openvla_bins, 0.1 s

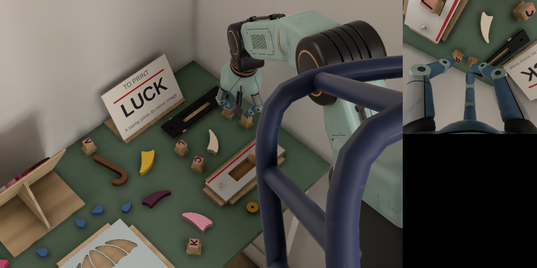R 81 -75 1360, -6 46 89, -80 -56 23, 26, tips 0 -40 147, 10 6 147, -10 6 147. Camera 1152, 1 -59 -80

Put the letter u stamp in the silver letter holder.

123 124 140 120 129 123 47 128 128 128 128 128 128 128 128 128
